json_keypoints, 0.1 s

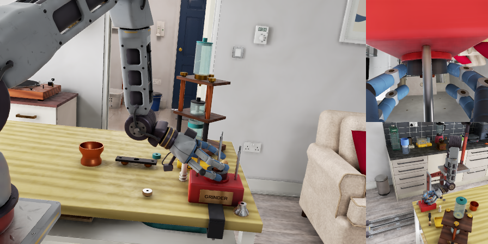R 643 -454 98, 3 -91 -42, 100 2 2, 59, tips 19 -37 146, 18 38 146, -18 38 146, -18 -38 146. Base. Camera -230 -342 454, 96 0 -26, 3 -100 10
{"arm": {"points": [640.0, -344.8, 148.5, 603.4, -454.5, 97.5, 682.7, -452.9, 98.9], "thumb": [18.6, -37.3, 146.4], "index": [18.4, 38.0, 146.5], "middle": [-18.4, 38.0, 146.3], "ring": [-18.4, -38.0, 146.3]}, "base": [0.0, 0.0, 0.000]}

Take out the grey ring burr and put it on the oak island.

{"arm": {"points": [640.0, -344.7, 146.9, 612.7, -454.2, 95.9, 673.7, -452.9, 97.0], "thumb": [18.6, -36.3, 146.4], "index": [18.4, 37.0, 146.5], "middle": [-18.4, 37.0, 146.3], "ring": [-18.4, -37.0, 146.3]}}
